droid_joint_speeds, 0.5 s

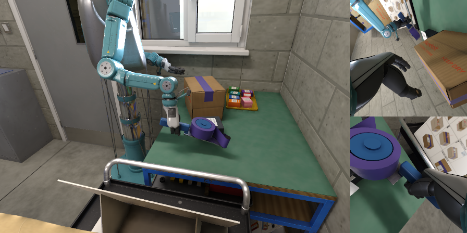R joints -24 14 40 97 12 -81 75, 148 -535 908, 13 35 -93, -30 -88 -37, 0, tips 33 75 98, 21 38 87, 5 36 68. L joints 8 7 -64 94 -19 -9 -50, 337 -166 1075, 90 -37 -21, 37 93 -8, 70, tips 15 -4 124, 21 -89 125, 4 -90 125. Torso joints 544. Base. Camera -95 -1238 1409, 29 82 -49, 94 -35 -3

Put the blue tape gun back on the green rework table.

[0.03, 0.01, 0.04, -0.15, 0.01, 0.04, 0.02, 1.00, 0.000, 0.000, 0.000, 0.000, 0.000, 0.000, 0.000, 0.000, 0.000, 0.00, 0.00, 0.00, 0.00, 0.00, 0.00, 0.00, 0.27, 0.000, 0.000, 0.000, 0.000, 0.000, 0.000, 0.000, 0.000, 0.000, 0.000, 0.000, 0.000, 0.000]
